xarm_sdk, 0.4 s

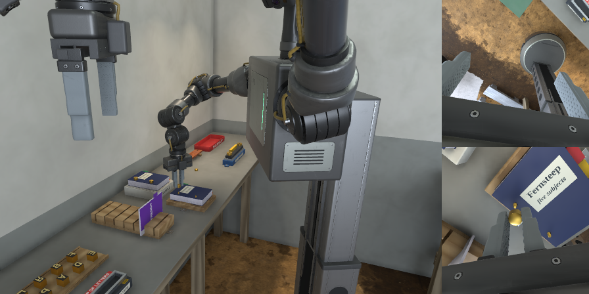R 371 -388 96, 0 0 -100, -86 -50 0, 17. L 426 444 573, 0 0 -100, 0 -100 0, 110. Base. Camera 307 857 668, -8 -95 -31, -100 8 2
right.set_servo_cartesian([370.7, -388.3, 95.5, -179.9, -0.1, -59.7])
right.set_gripper_position(131)
left.set_servo_cartesian([426.4, 444.1, 573.2, -180.0, 0.0, 0.0])
left.set_gripper_position(850)
base.move(0.0, 0.0, 0.0)

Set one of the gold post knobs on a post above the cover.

right.set_servo_cartesian([370.8, -388.6, 94.1, -179.9, -0.1, -55.8])
right.set_gripper_position(0)
left.set_servo_cartesian([426.2, 443.9, 573.3, -180.0, 0.0, 0.0])
